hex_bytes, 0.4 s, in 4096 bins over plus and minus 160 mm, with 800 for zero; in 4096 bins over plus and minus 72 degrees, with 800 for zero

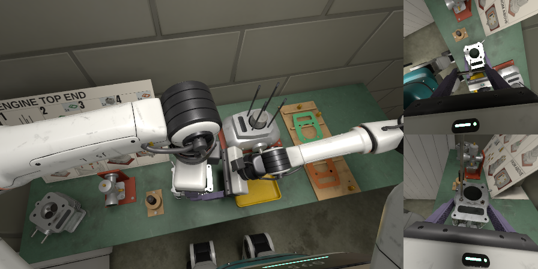R -14 644 155, -79 61 -5, -6 0 100, 98. L -11 460 128, 0 100 1, 5 -1 100, 83. Base. Camera 708, 1 90 44, 100 -1 0

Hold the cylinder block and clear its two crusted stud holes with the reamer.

80080080080080080050A7FF7F884F7FB7FBC8C6D0800800800
